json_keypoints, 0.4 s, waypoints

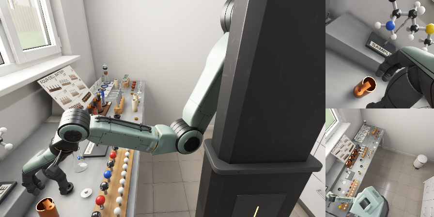R -69 596 163, 1 0 -100, 15 99 0, 63, tips 20 15 149, 31 97 150, 9 97 150, -13 49 80. Base. Camera -461 267 627, 90 -5 -44, -5 -100 1
{"arm": {"points": [-70.1, 596.6, 282.9, -75.5, 555.2, 163.0, -63.2, 637.4, 162.9], "thumb": [19.7, 15.0, 148.7], "index": [30.9, 97.2, 150.4], "middle": [8.5, 97.2, 150.4], "ring": [-13.4, 48.5, 79.7]}, "base": [0.0, 0.0, 0.000]}

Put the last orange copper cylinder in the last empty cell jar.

{"arm": {"points": [-68.3, 599.2, 279.6, -53.9, 559.5, 159.7, -82.3, 638.1, 159.4], "thumb": [19.7, 14.4, 148.7], "index": [31.0, 97.4, 150.4], "middle": [8.6, 97.4, 150.4], "ring": [-13.4, 48.6, 79.1]}, "base": [-0.1, 0.0, 0.000]}
